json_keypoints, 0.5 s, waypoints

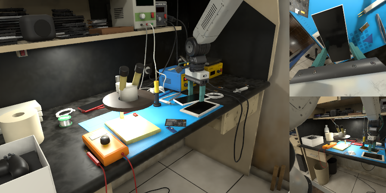R 817 -225 66, 0 0 -100, 95 -30 0, 72. Camera 269 539 420, 72 -60 -35, -66 -75 -5
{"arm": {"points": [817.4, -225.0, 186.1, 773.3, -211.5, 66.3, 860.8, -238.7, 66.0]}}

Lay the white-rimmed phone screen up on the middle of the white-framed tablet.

{"arm": {"points": [801.1, -259.7, 152.9, 761.0, -258.3, 33.0, 840.6, -261.0, 32.8]}}
